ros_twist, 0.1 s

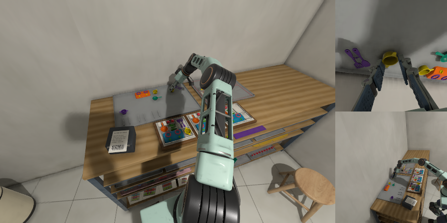R 759 -191 34, 41 33 -85, -64 77 0, 33. Base. Camera -3 108 603, 67 -23 -70, -33 -94 0

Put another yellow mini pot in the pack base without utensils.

twist: {linear: {x: 0.000, y: 0.000, z: 0.109}, angular: {x: 0.00, y: 0.00, z: 0.00}}
gripper: {position: 0.028}
cmd_vel: {linear: {x: 0.000, y: 0.000}, angular: {z: 0.00}}
